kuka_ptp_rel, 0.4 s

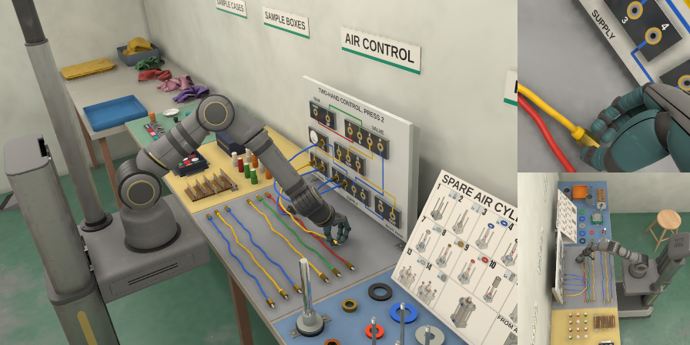R joints 7 51 -24 100 -82 -36 62, 524 -151 18, 0 1 -100, 98 22 0, 16, tips 14 26 104, 19 56 105, 3 54 104. Torso joints 581. Base. Camera -78 -1133 881, 33 81 -48, 89 -43 -12

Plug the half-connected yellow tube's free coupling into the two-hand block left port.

PTP_REL {A1 -1.56, A2 -4.78, A3 -1.89, A4 1.67, A5 -5.43, A6 -0.39, A7 5.34}
GRIP(21.2)
SET_thumb({thumb_x -0.6, thumb_y -1.2, thumb_z 0.0})
SET_middle({middle_x 0.0, middle_y 1.4, middle_z 0.5})
